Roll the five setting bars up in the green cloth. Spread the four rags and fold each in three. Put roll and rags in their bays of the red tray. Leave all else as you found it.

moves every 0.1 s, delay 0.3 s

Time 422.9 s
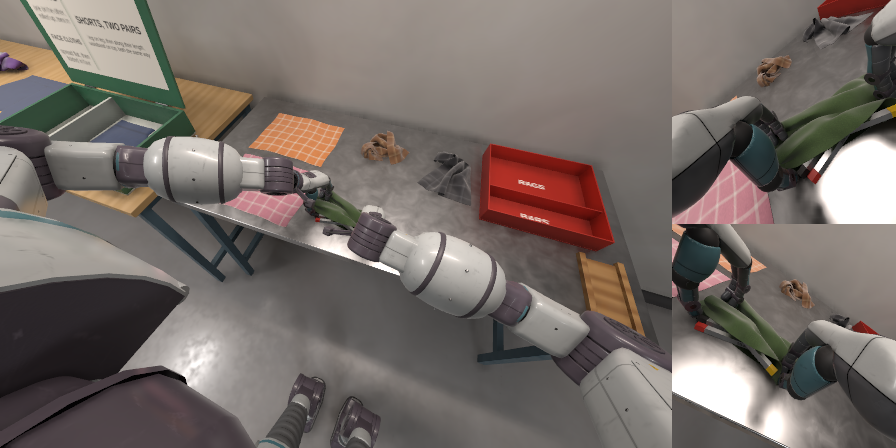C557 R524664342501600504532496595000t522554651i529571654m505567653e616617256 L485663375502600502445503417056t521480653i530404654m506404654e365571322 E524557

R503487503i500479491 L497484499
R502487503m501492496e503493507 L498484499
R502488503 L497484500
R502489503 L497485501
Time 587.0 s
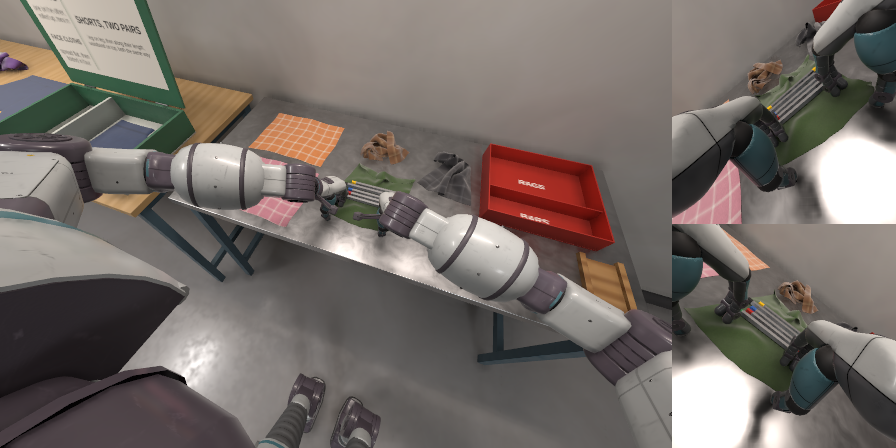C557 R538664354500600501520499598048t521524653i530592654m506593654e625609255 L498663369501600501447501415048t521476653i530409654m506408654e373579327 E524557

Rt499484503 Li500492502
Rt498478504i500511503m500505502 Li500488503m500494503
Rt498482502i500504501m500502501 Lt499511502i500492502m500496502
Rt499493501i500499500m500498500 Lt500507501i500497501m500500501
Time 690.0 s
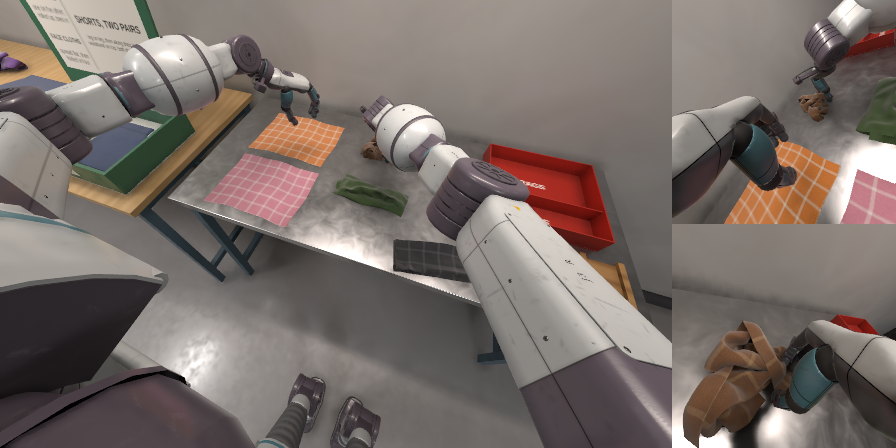C557 R558663433502600501590498544043t521526653i530590654m506590654e558580311 L472623437512599507415514449049t521477653i530407655m506407655e374564333 E524557

hold
hold
hold
Rm500499500 L501500502
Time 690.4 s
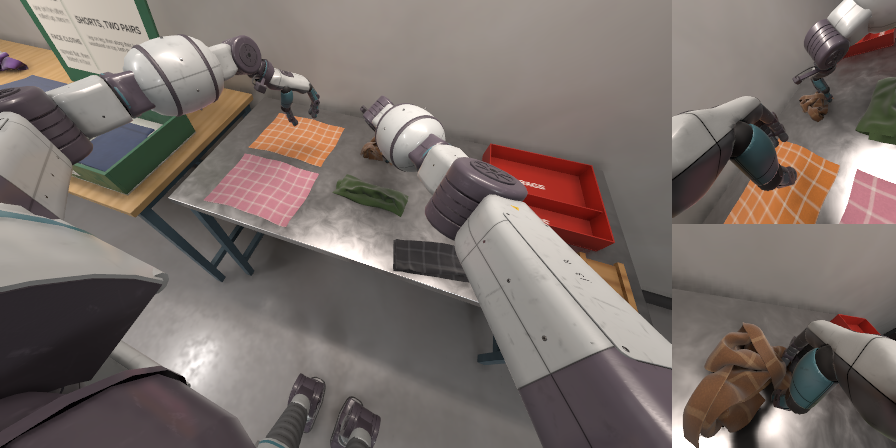C557 R558663434501600501590499544043t521526653i530590654m506590654e557580311 L472623437512599507415514449049t521477653i530407655m506407655e374564333 E524557

Rt501500501
hold
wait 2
R500504500t500502500i500498500m500498500
R500503500t501508499i500497500
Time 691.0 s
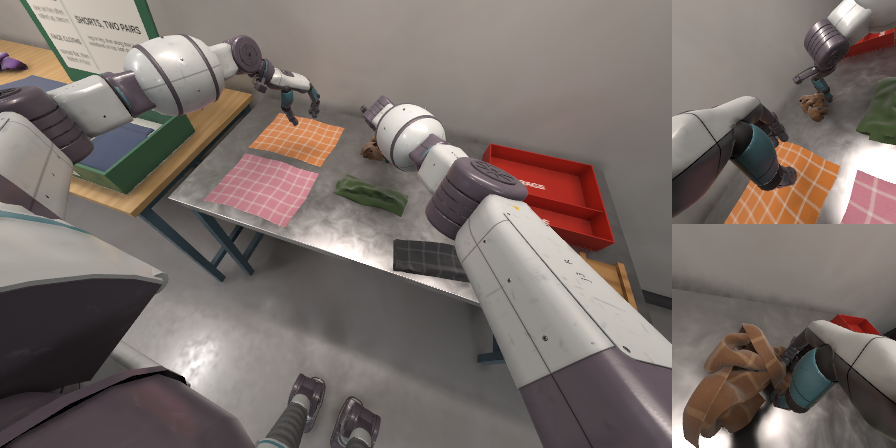C557 R558663434501600501590499544043t521526653i530590654m506589654e557580311 L472623438512599507415514449049t521477653i530407655m506407655e374564333 E524557

Rt502519496i500490499m500495499 L500500501
R501502500t503529492i500484496m500491497
Rt502524493
Rt500509498i500493499m500494499
Rt499495503i500502502m500499501
Rt499492504i500503502
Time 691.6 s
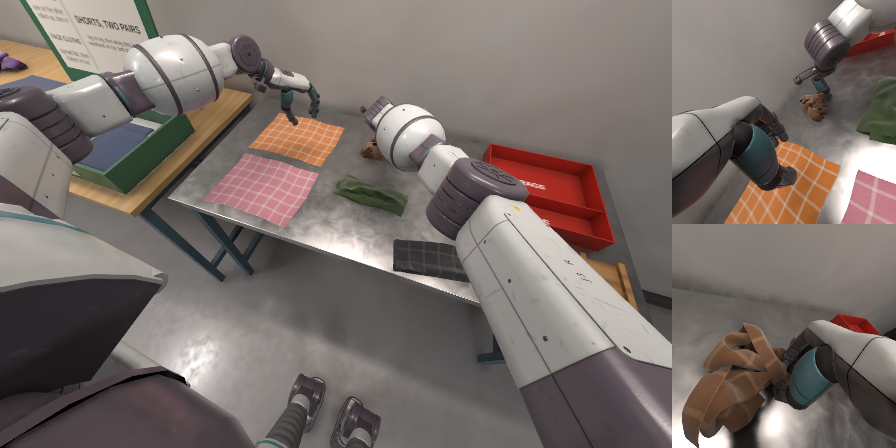C557 R558663433501600501590499544027t522537652i530583654m506586654e558580311 L472623437512599507415514449049t521477653i530407655m506407655e374564333 E524557

Rt499489504i500505502m500502502
Rt499486503i500507502m500504502
Rt499486502i500507501m500504501
Rt499489501i500506501
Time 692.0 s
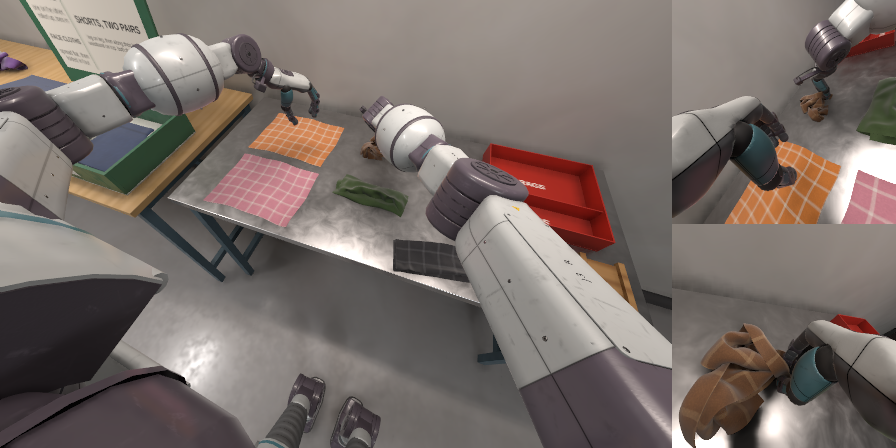C557 R558663433502600501590498544007t523550649i530575652m506579652e557580311 L472622438512599507415514449049t521477653i530407655m506407655e374564333 E524557

Rt500492501i500505501
Rt500494501i500502500
Ri500501500
Rt500501500i500499500
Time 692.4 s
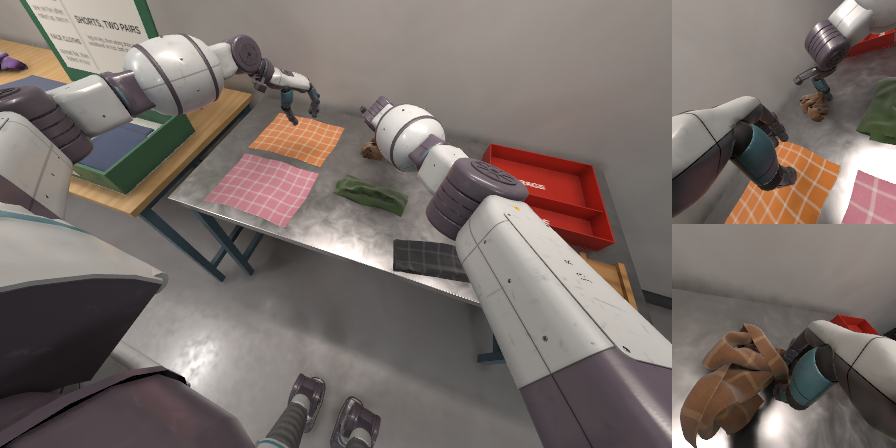C557 R558663433502600501590498544026t522536652i530582654m506583654e558580311 L472622438512599507415514449049t521477653i530407655m506407655e374564333 E524557

Rt501509499i500494499m500498500
Rt501518496i500489497m500495498
Rt502524494i500485496m500493498
Rt502523492i499485495m501492497
Rt502514496i499491498
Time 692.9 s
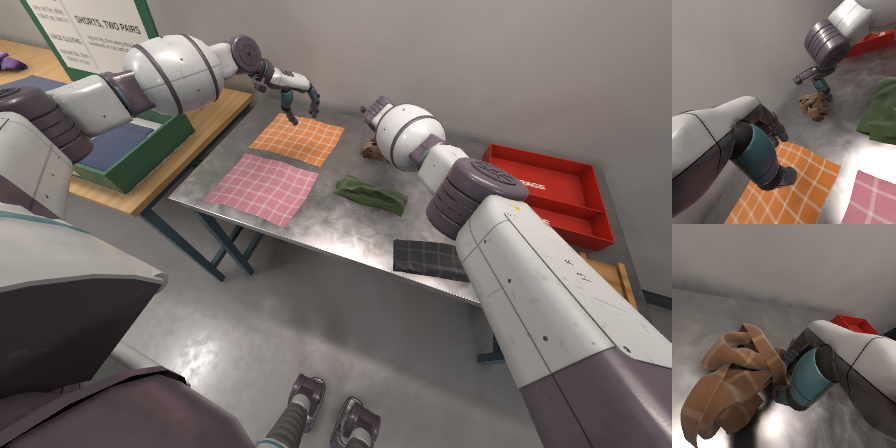C557 R558663433502600501590498544027t522535653i530581654m506583654e558580311 L472623438512599507415514449049t521477653i530407655m506407655e374564333 E524557

R500500500t501510496i500492498m500495499
Rt501508497i500493498
Rt502511496i500490497m500496500
Rt501509497i500491497
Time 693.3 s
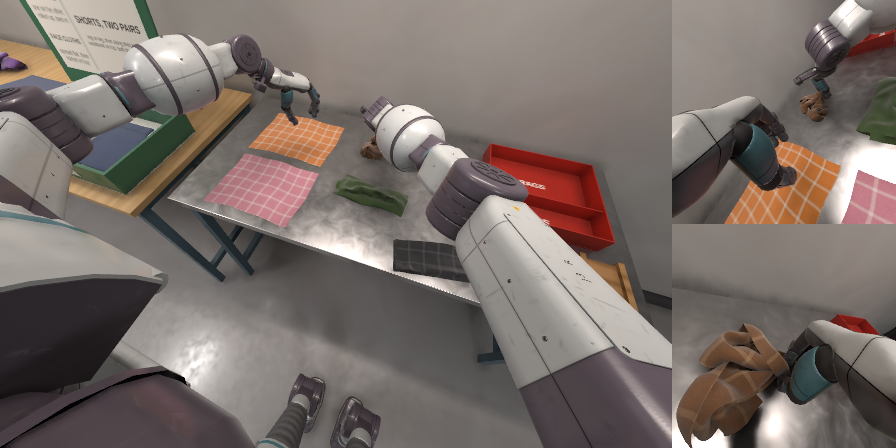C557 R558663433502600501590498544000t522553648i529572652m506575651e557580311 L472622437512599507415514449049t521477653i530407655m506407655e374564333 E524557

Rt502513496i500488497m500496500
Rt502512496
Rt502517493i499485495m500495498
Rt502517493m500494498
Rt503520492i499484494m500494498
Ri499483493
Rt503521491i499482493m501494498
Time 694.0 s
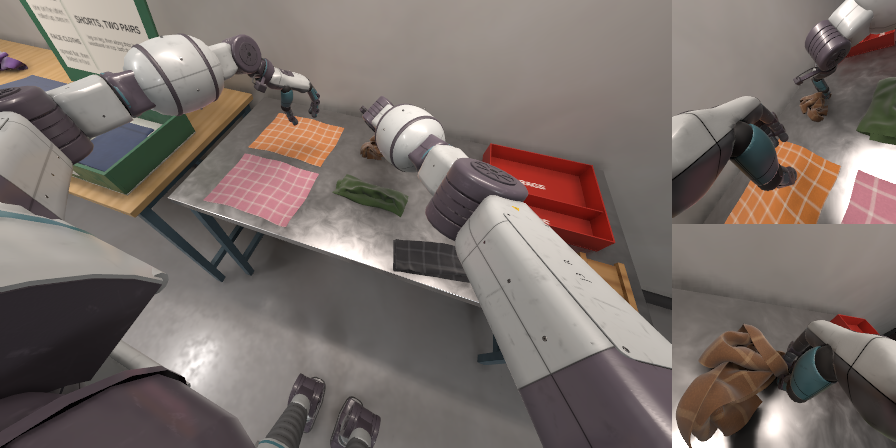C557 R558663433502600501590498544000t522553649i530571653m506570652e557580311 L472623438512599507415514449049t521477653i530407655m506407655e374564333 E524557

Ri499481493
Rt503521491m501493498
Rt503522490m500493497
Rt503523490i499481492
Ri499480492m500493497
R500500500
R500497500t504524490
R500493500m501493497
R501489500i500479491
R500486500t504525489m501492496
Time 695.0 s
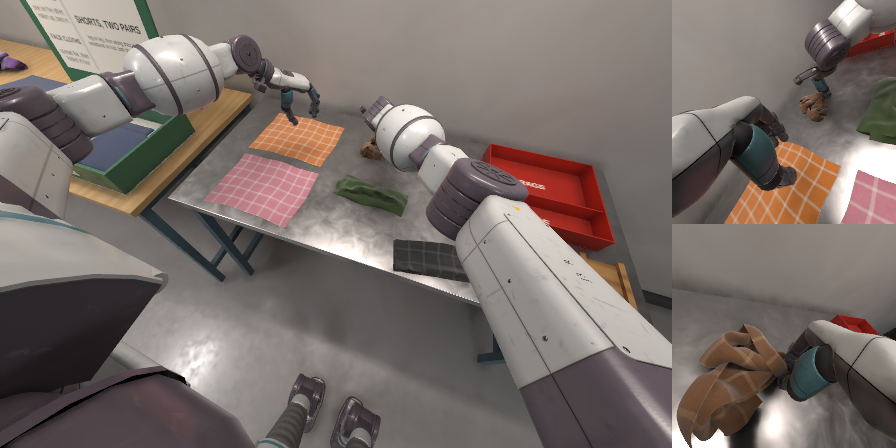C557 R558663433502600501590498544000t521553650i529570654m506567653e558580311 L472623438512599507415514449049t521477653i530407655m506407655e374564333 E524557

R500485500
R500484500
R501482500500499500500i501478491
R501479499500497500500e520491499
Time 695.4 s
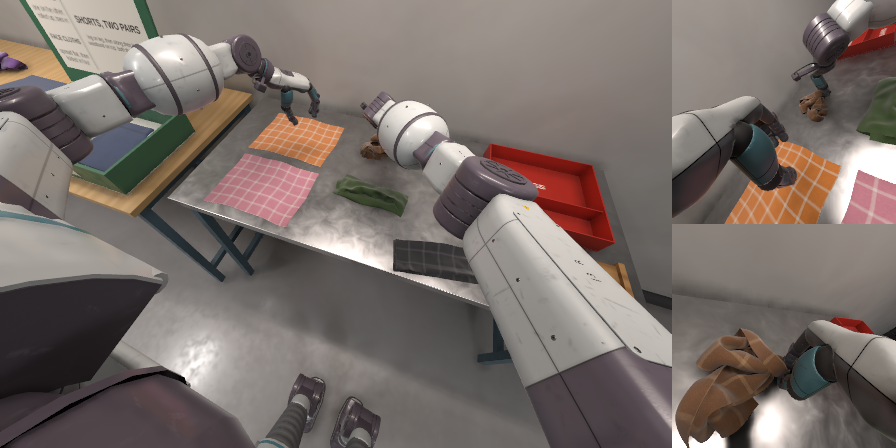C557 R559660433502600501590498544000t521553651i528571654m506568653e561579311 L472622437512599507415514449049t521477653i530407655m506407655e374564333 E524557

R502476498500496500500e524490499
R504474497500495500500e526490497
R505473497500494500500e527491496
R505470497500493500500e527489496
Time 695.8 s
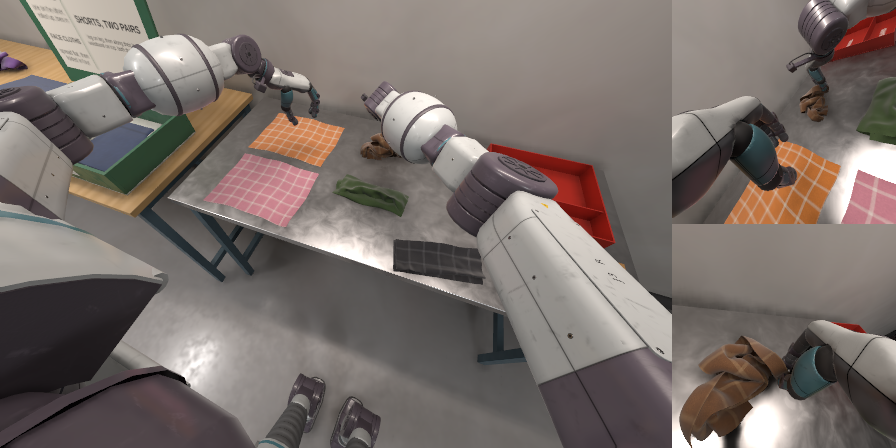C557 R559653433502600501589498545000t521553651i529571654m506568653e567577310 L472623437512599507415514449049t521477653i530407655m506407655e374564333 E524557

R505470496500493500500e527489495
R506468496500493500500e527487495
R506467496500492500500
R506468496500492499500
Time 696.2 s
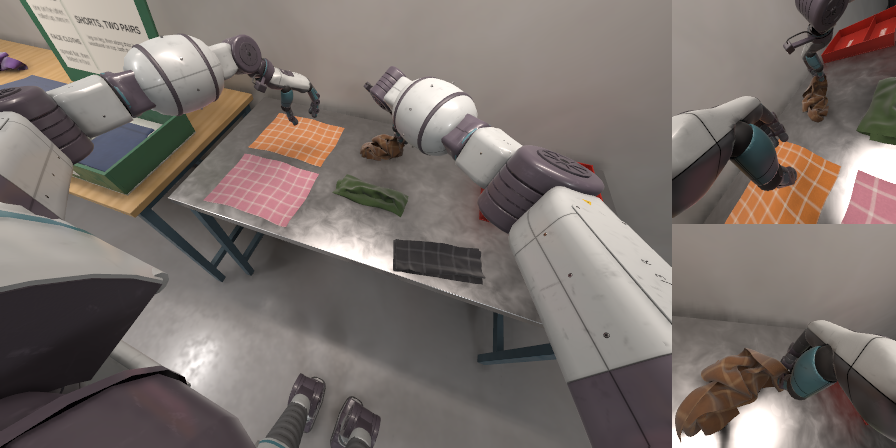C557 R560641432503600502585496552000t522553651i529571655m506568653e579573309 L472623438512599507415514449049t521477653i530407655m506407655e374564333 E524557

R507468496500493499500
R507468495500493500500
R507469493500493500500e523485493
R509467492501494499500e524483492
